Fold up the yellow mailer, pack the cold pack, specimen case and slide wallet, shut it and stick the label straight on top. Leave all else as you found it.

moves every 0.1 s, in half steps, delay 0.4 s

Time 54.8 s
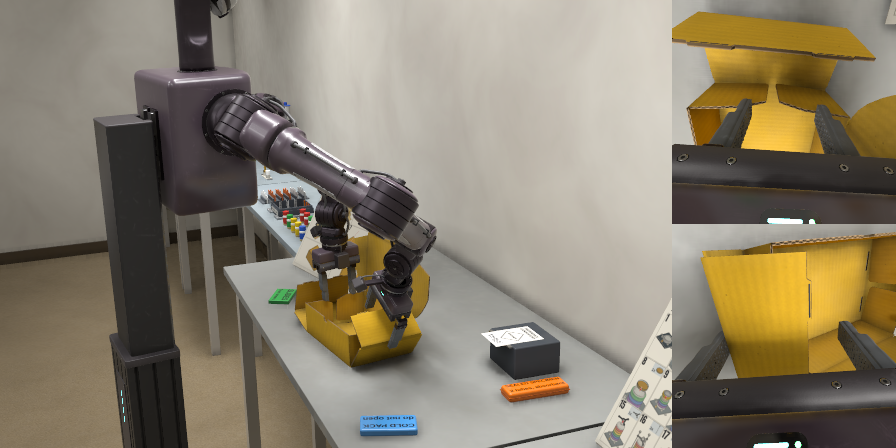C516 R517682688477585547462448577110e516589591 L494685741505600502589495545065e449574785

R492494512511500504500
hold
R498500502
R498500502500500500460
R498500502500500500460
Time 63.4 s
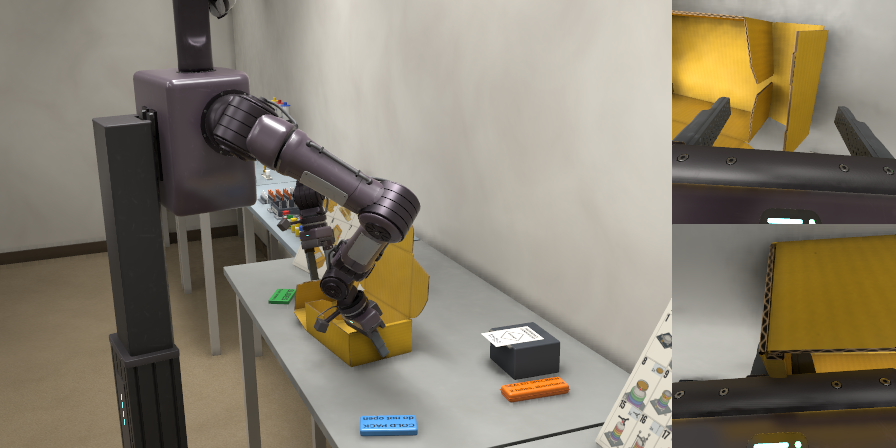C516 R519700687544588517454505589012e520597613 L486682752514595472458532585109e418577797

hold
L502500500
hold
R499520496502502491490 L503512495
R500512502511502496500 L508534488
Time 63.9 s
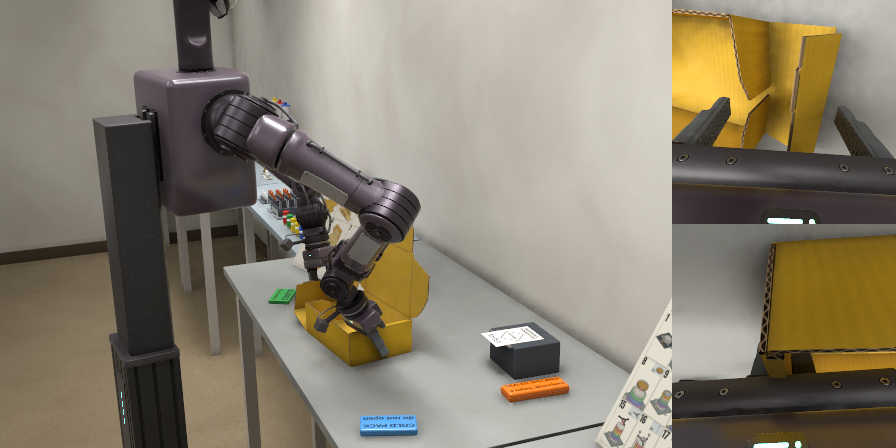C516 R519700687544588517454505589012e520597613 L486689749514595472457531585109e421581795

R501508506514500497500 L509536484500498500500
L508516482498498498500
L507496486493500495500
R502512500503500495495 L506484489491500496500
R502512500503500495495 L505474485491500496500
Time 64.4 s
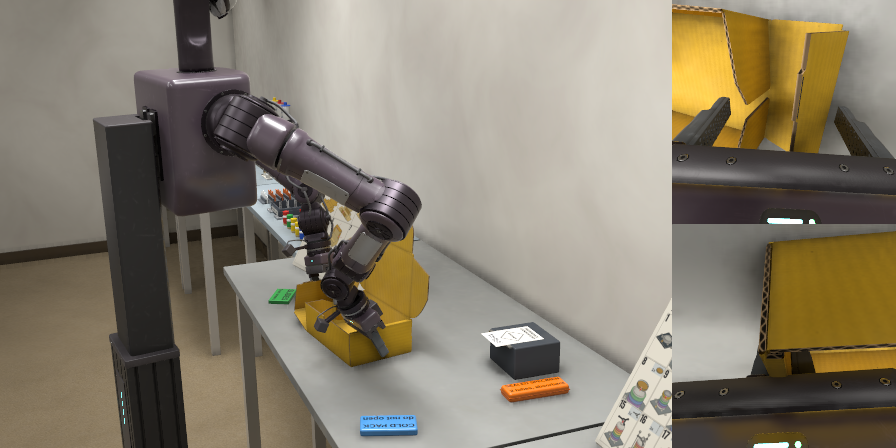C516 R519700688543588522455500589010e521595612 L488695747514595471457532584109e423585793

L508468482491500494500e493486506
L510466480488500492500
L513464475486500493500
L513466473486500493500
L514466470484500493500
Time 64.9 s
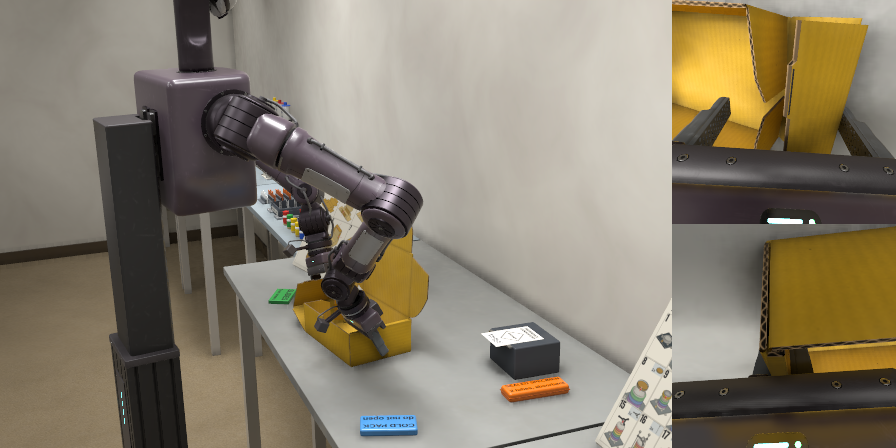C516 R519700688542588522454500589009e521595612 L489690744518592465458539582109e421583794

L514472470484500493500
L513478473484500491500
L511484475483500489500
L511488475484500491500
L508492482487500495500
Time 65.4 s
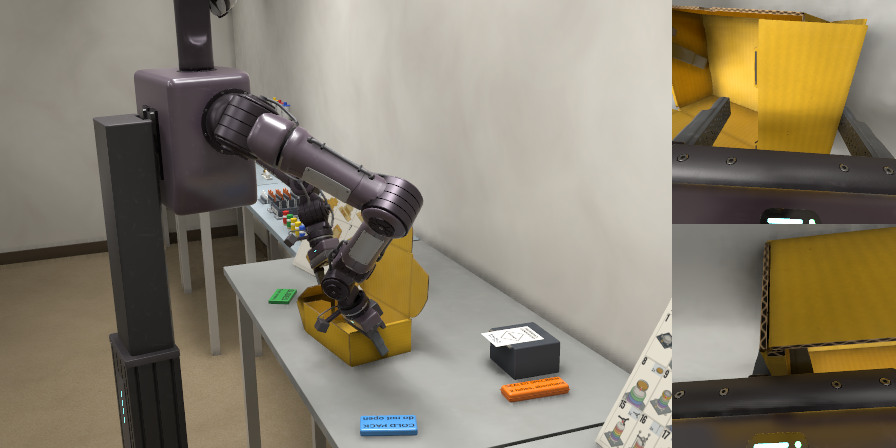C516 R519700688542588522454500589009e521594612 L493681737524585453461553575109e418582795

hold
L501500496498500498500
hold
L500500498500500500460
L500500498500500500460
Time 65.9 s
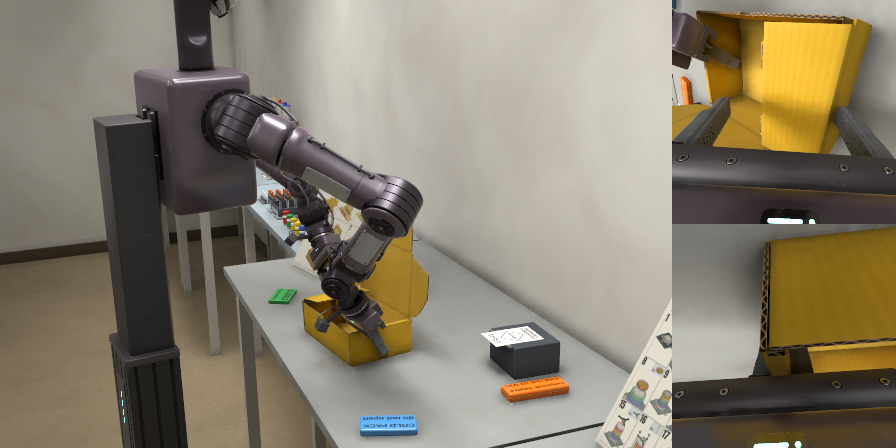C516 R519700688542588522454500589009e521594612 L495678733529577443465564569109e416583795

L500500498500500500460
hold
L499500496500502498460
L501498494498502498473
hold
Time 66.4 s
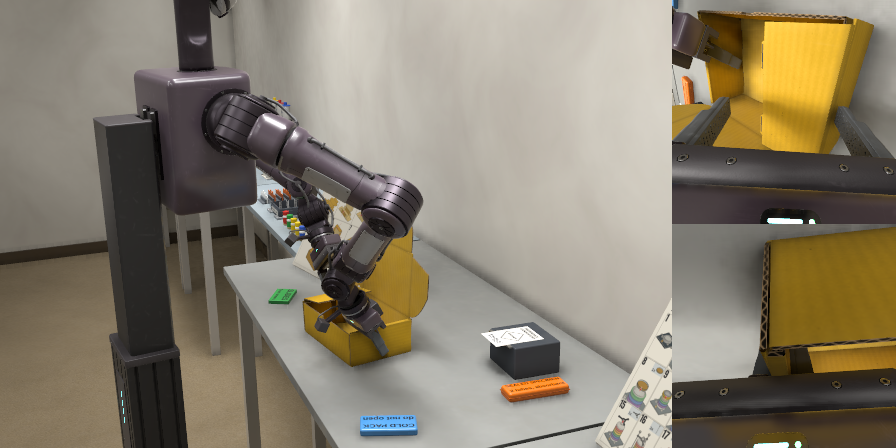C516 R519700688542588522454500589009e521594612 L495678733529577443465564569103e416583795

hold
hold
hold
L500506490502500502496
L493524506516500509500
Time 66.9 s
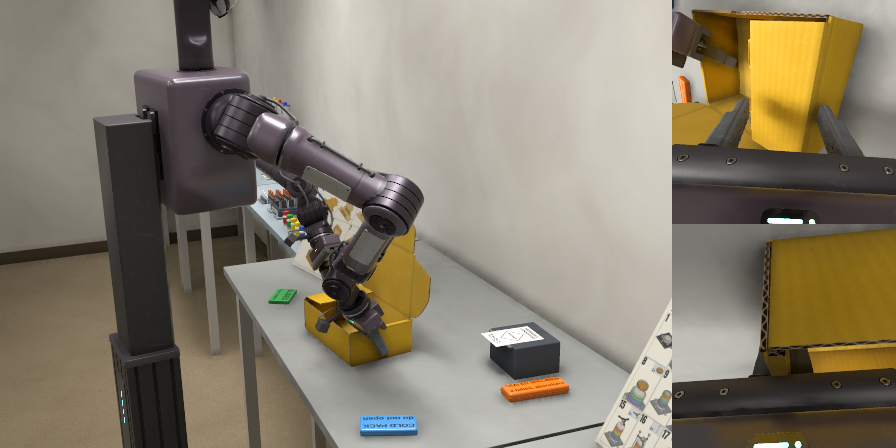C516 R519700688542588524454498589009e521593611 L495679735529578444464562569064e416583795

L490532510526502515496e538500494
L495524507530500516500e549498492
L500516500532500518497
L500514498532500518500
L500514500532500518496
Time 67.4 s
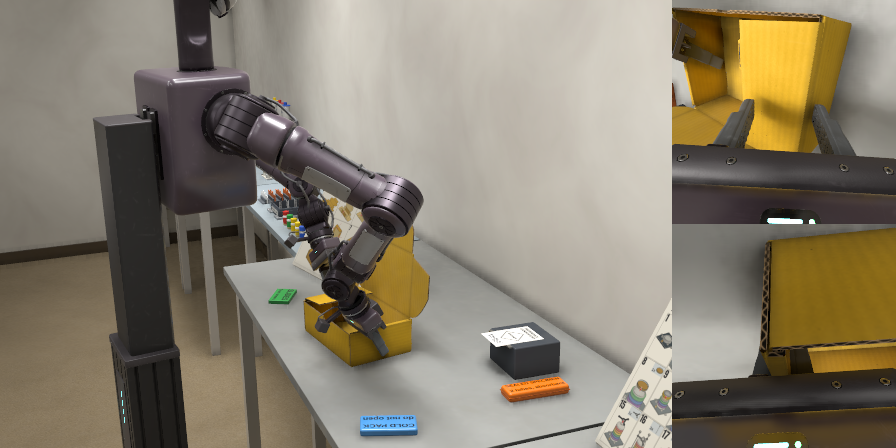C516 R519700688542588522454500589009e521594612 L493684737522587456461549578057e420583794

L498518502534500517500
L498518500534500517496
L498520500532500518500
L498520502525500513493
L499520504513500505500
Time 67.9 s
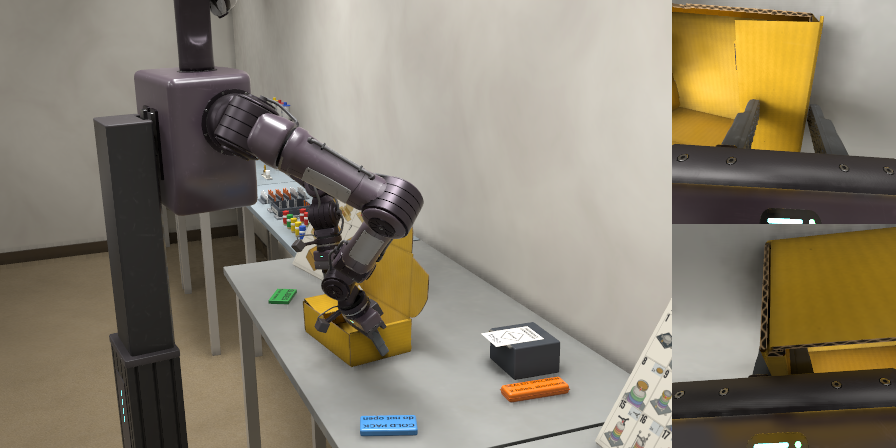C516 R519700688542588522454500589009e521595612 L493687737509598482455520587050e435584789

L497522505504500501493
L495522505
L495522503500500500490e503504495
L495522505500500500490
L498522500500502500493
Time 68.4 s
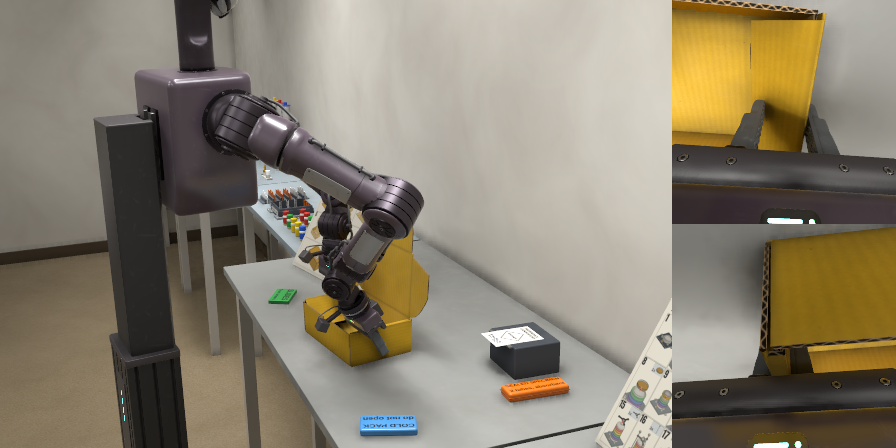C516 R519700688542588522454500589009e521595612 L493693738500600501454499589032e446587782

L496526503500502500496
L498526500498500500490
L496520501
L496514501500500500491
L496508503500502500479
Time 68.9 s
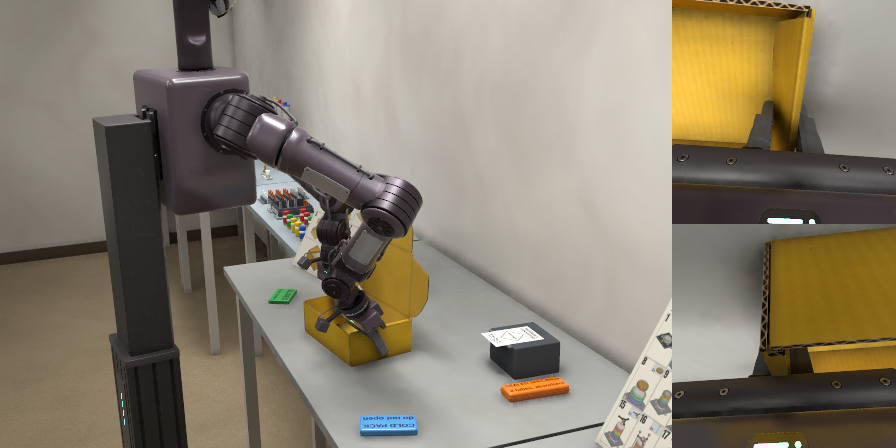C516 R519700688542588522454500589009e521594612 L492697739500600501455500589019e446588781

hold
hold
hold
hold
hold
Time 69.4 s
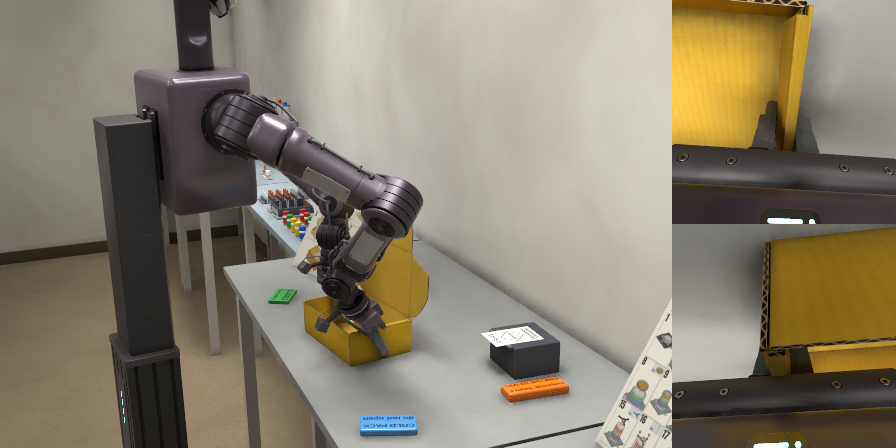C516 R519700688542588522454500589009e521595612 L492699740500600500455500589009e445589781

hold
hold
hold
hold
R502510502505500493509 L501496496500500500509
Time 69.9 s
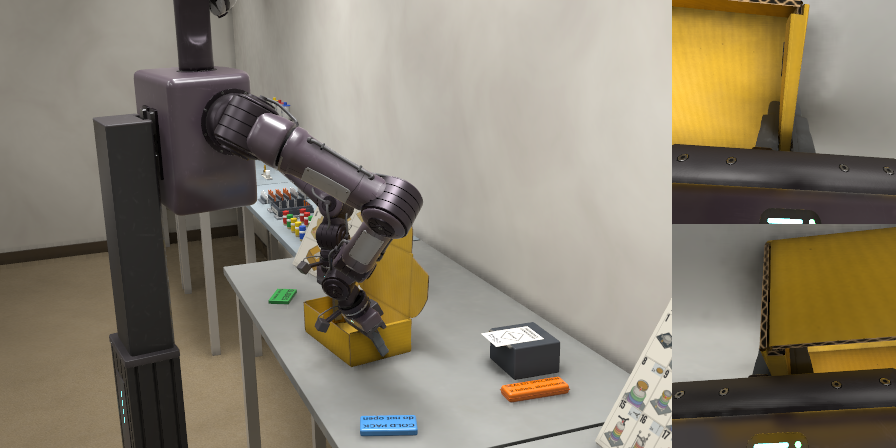C516 R519700688542588522454500589009e521595612 L492699740500600501454500589008e445589781

L500494498500500498500
L504494501505502487500
L507494503513502473500
L507498503518502461500
L502502502519500463509e476502513
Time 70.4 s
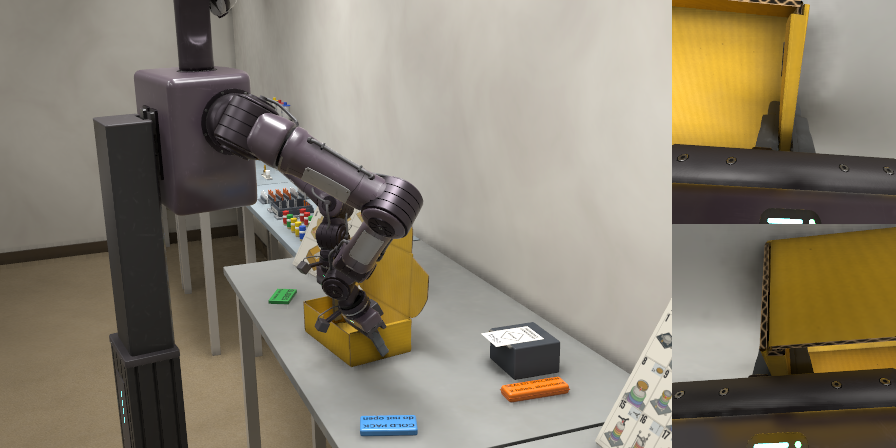C516 R519700688542588522454500589009e521594612 L492699740500600501454499589008e445589781

L500504500516500468500
L502506500514500470500
R500512500503500495500 L500508500514500470500
L498512500513500475500e509502494
L496518501512500487500
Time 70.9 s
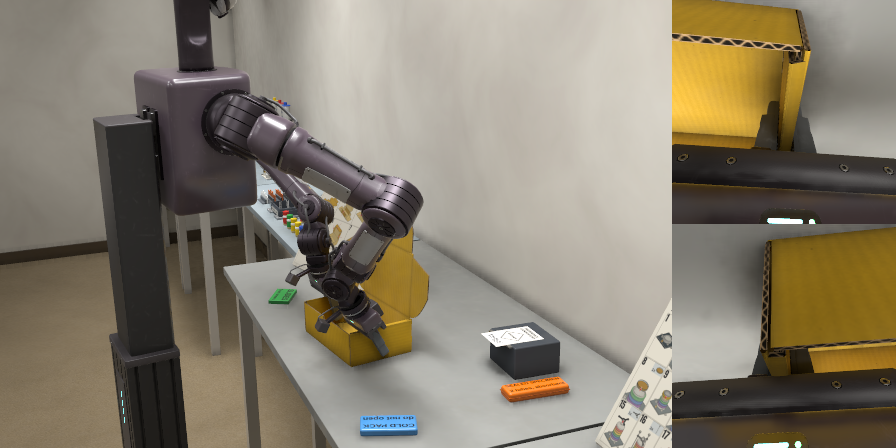C516 R519700688543588522454500589010e521595612 L493699740528595515455500589010e439589785

L495526503511500496500
L491530506515500501500
R500510502503500495521 L489532508517500503509
R499500504
R499490504
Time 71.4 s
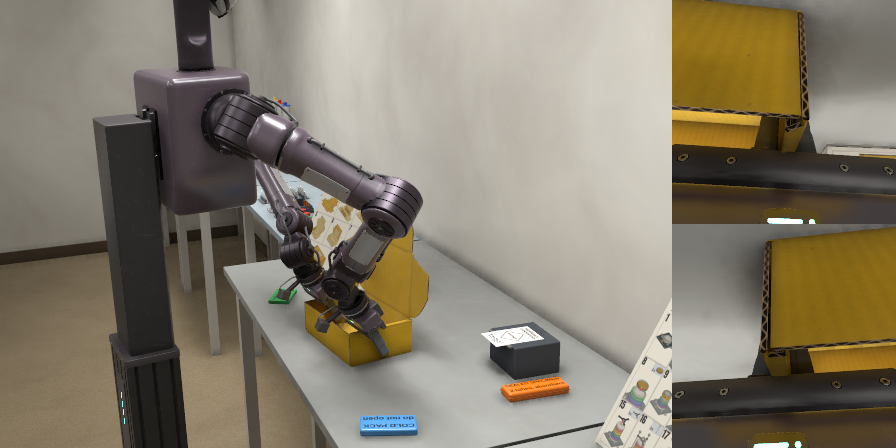C516 R519700688543588522455500589010e521595612 L493700741542588523454498589010e439590785

R499484506 L491530506512498499509
R496478503503500495510
R487446497502500498500e506482478
R480412492500498498500e506476462
R485398497500486500500e505470454
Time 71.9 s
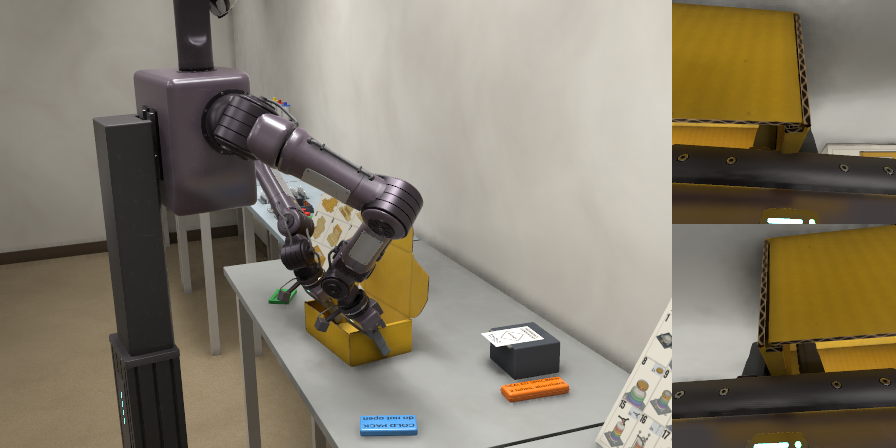C516 R519698688544587522455500589031e521594612 L493700741541588525456495589012e439591784

R493406504498474502503e506464460
R501424512498466502500
R504444518498464502500
R506452517499462504500
R508454517499462504503
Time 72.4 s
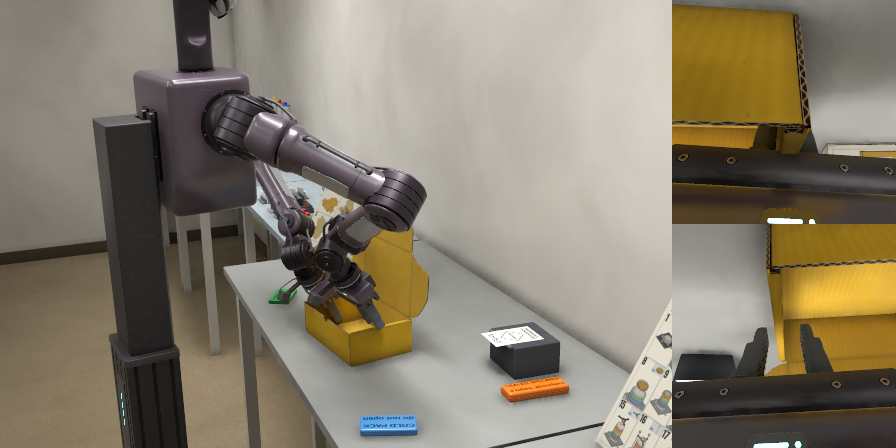C516 R516677688541587527446499584036e522587602 L493700741541588526456495590012e439591784

R508452517498462502500 L491528506
R506452517496462503500
R506454517497462505500e509462494
R508454517499462504500
R507454515499462504500
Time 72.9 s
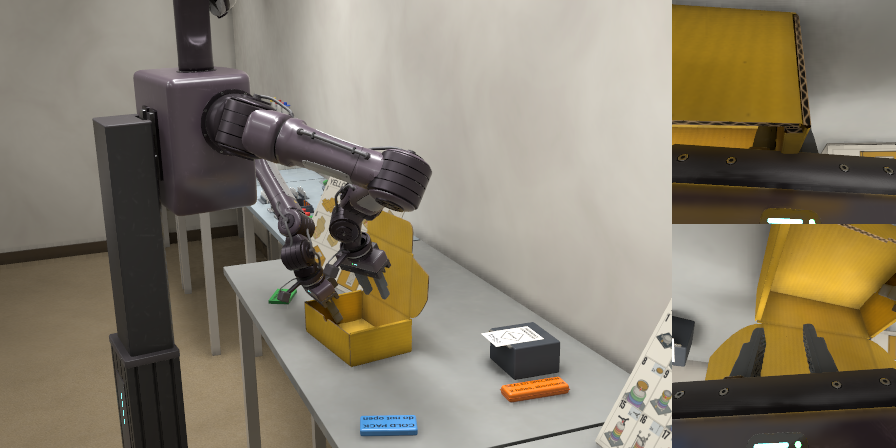C516 R517662693525589539417498556039e524577597 L493700741541588526456494590012e439591784

R505452515499464504503
R505452515498464502500
R505452515498462502505
R505454515499462504500
R505454515499462504500
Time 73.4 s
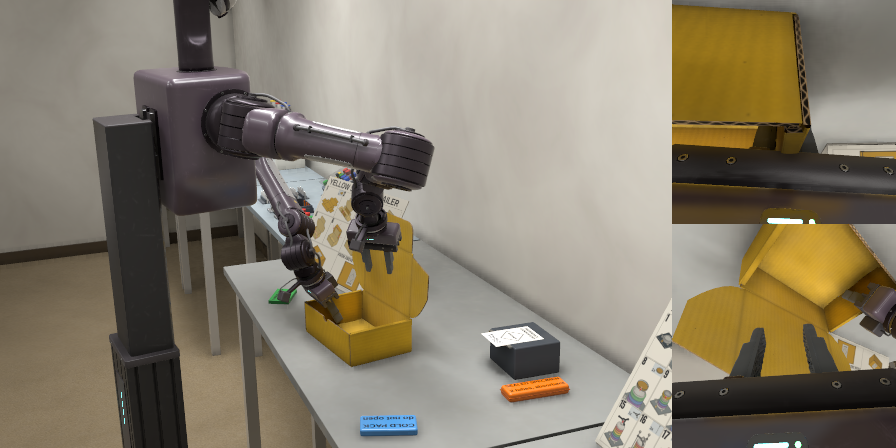C516 R519650696508590544404496527039e525568595 L493700741541588525456494590012e439591784

R505452515498462502500
R507450515498462502500e512468526
R507454515497462505500e511464534
R510454516497464505504
R518454525498464502500
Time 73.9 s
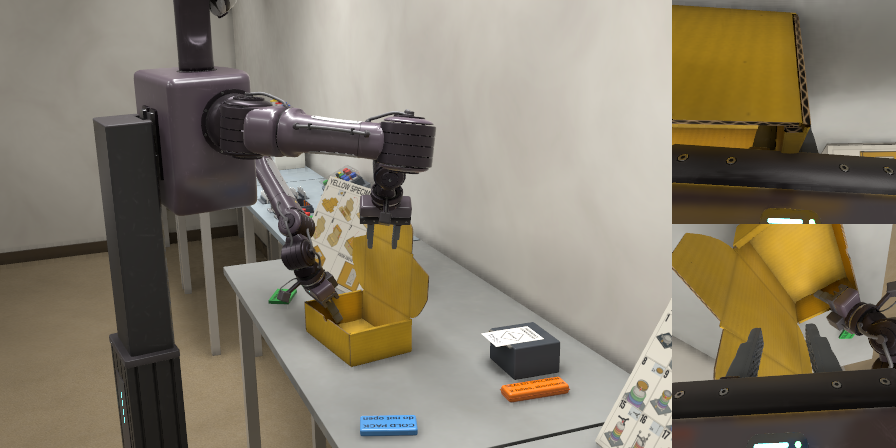C516 R521635701488590542401493487044e527562598 L493700741540588525456494590012e439591784

R528456535498464502507
R546472554498478502500
R559490565
R540500543
R513500514
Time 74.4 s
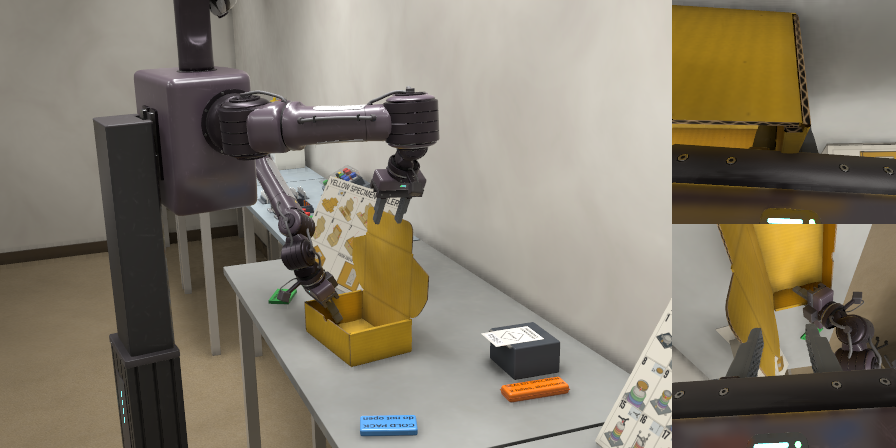C516 R527623708472590534411489455046e530553610 L493700741540588525456494590012e439591784

hold
R500500498
hold
hold
hold
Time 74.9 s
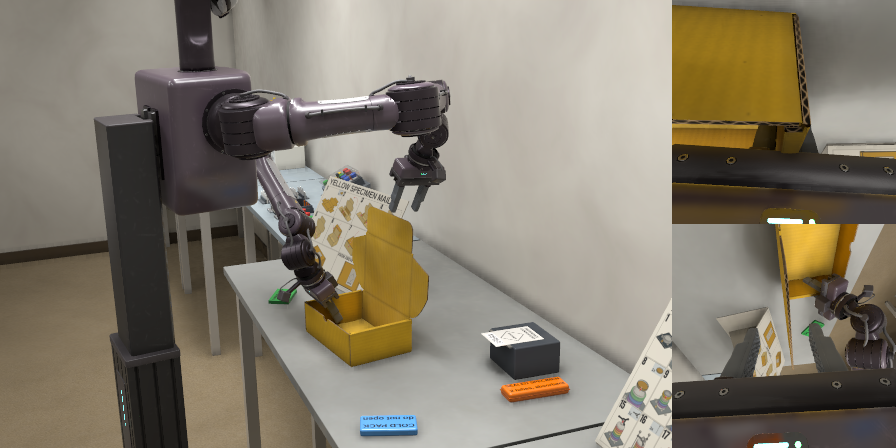C516 R534623715472590533411489455051e532551621 L493700741540588525456494590012e439591784

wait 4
R500502498
hold
hold
hold
R496530499502500500490 L496520501503498493490
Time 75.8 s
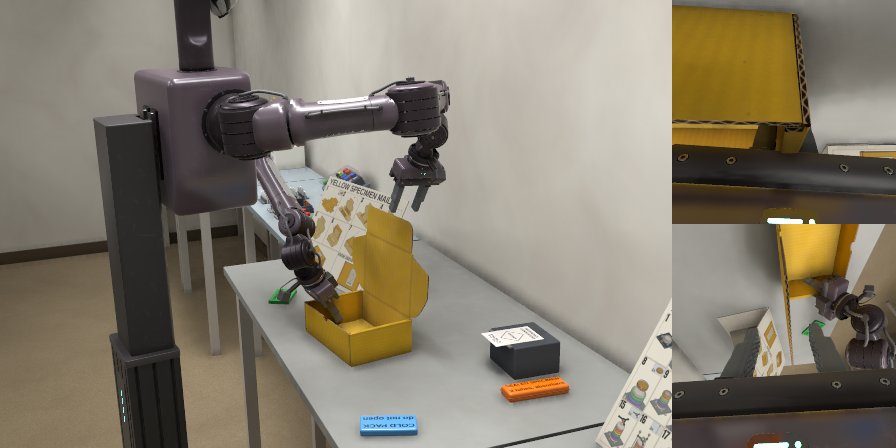C516 R534623715472590533411489455051e532551621 L493700741540588525456494590012e439591784

R491560498502500498479 L498512498494498489500
R491572496 L500512498
R491566494 L498512498500500492500
R493540495e503514504
R496514499502500498500 L496514501503502495495
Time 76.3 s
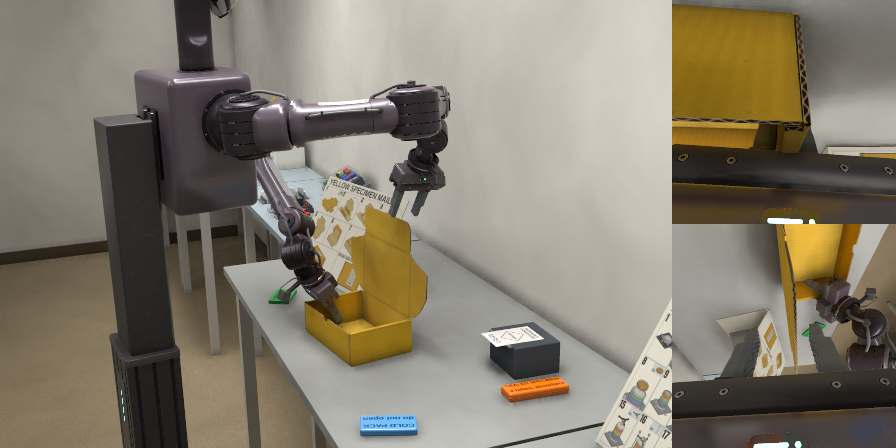C516 R533630715473590534411490455051e532555620 L493700741541588523455498589011e438590785

L496514501503502495495
R498500498500500500477
R498498500
hold
hold
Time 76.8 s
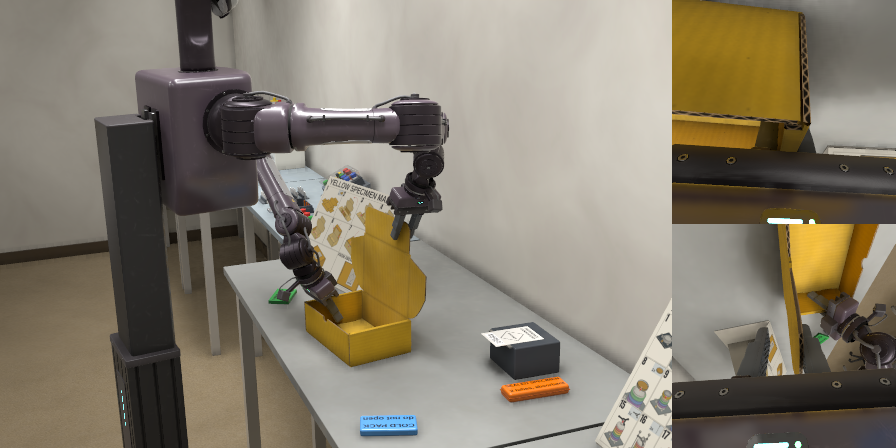C516 R532639714474590534411491455030e532559620 L493700741543588522455500589009e438590785

R498498500500500500495
hold
R498500500502500498500
R498500498507500486500
R493500497513500475500
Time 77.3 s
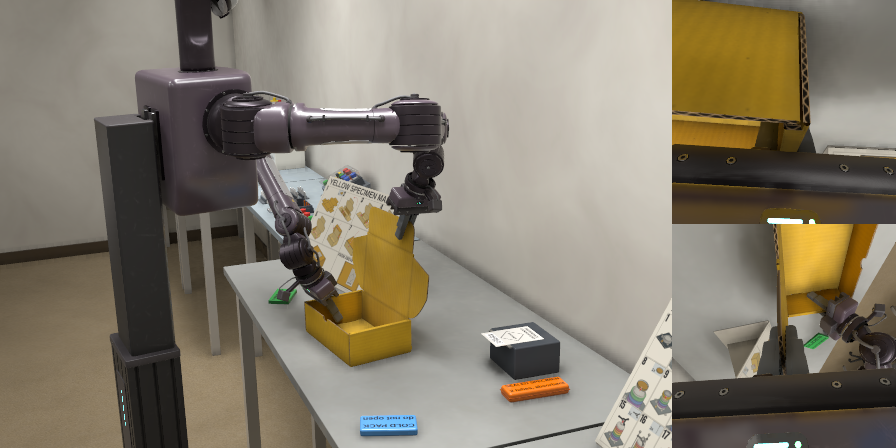C516 R532639714473590534411491455003e532559620 L493700741543588522455500589009e438590785

R491500496516500468500
R493500495517500466500
R495502497517500466500
R495502497518500468500 L498514500
R495502497518500468500
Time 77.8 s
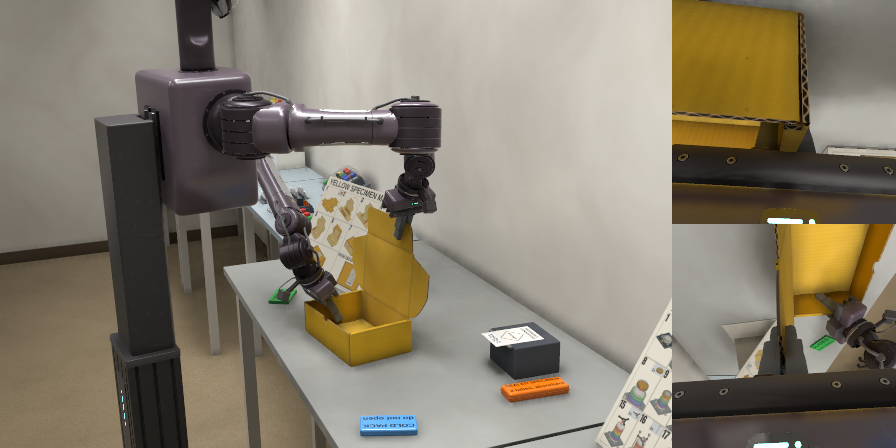C516 R531639713490590542411511455002e531559613 L493700741543588522454500589009e438590785

R496504499518500468500e492506471
R496504499517500466500
R496504499517500466500
R496504499518500468500
R494504499516500468500
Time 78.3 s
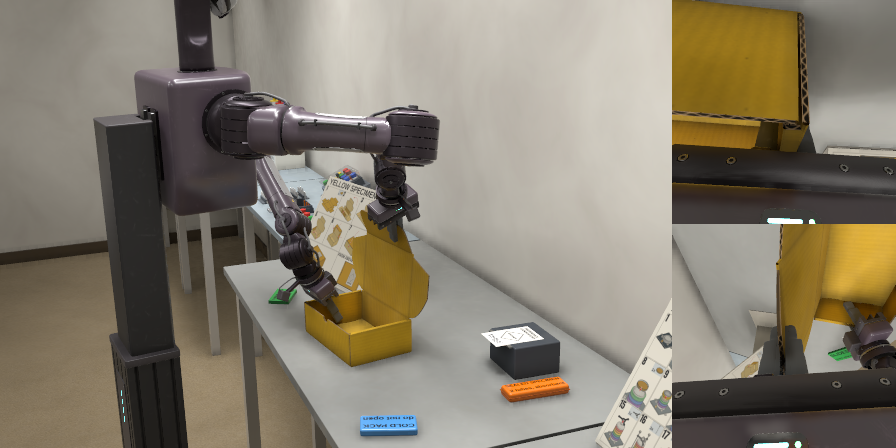C516 R529639712513583555419540458002e529562603 L493700740543588522454500589009e438590785

R494506499518502468500
R496506501515502472528
R500500502503502495500
R503496505490500519540 L496512501503502495521
R501488504484500530540 L496504501
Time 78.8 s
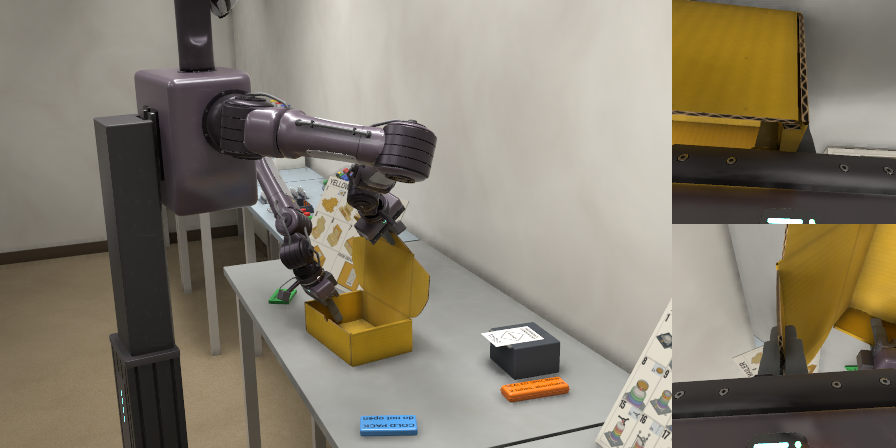C516 R527641712536566566436569467002e525568595 L493700740542588522454500589009e438590785

R494478499484500530540 L496494501
R481456490490502519539 L498486500e506490501
R468438482496502509500 L496480499e505488503
R461432480499500504500 L490456492e492484512
R466440483498500502500 L481434488e475482519
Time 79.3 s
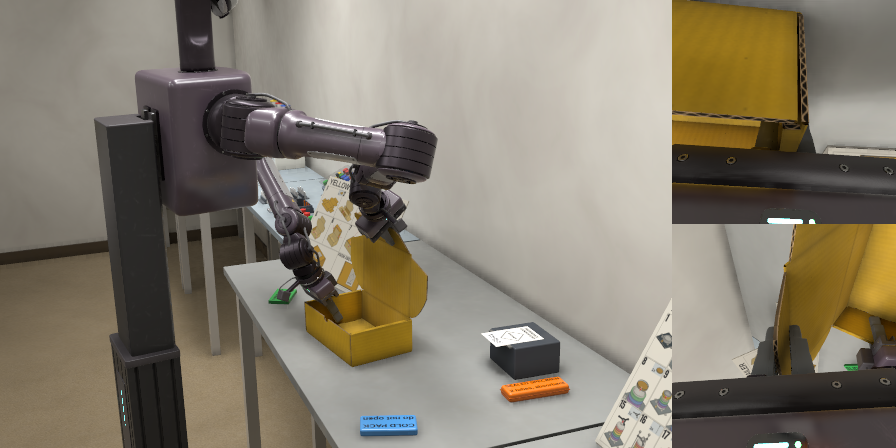C516 R528638712526575561427556462025e527565597 L493699741543588522455500589023e438590786

R480462490 L480420490e468480521
L480428492e469488517
L489456496e481496508
L496486499
hold
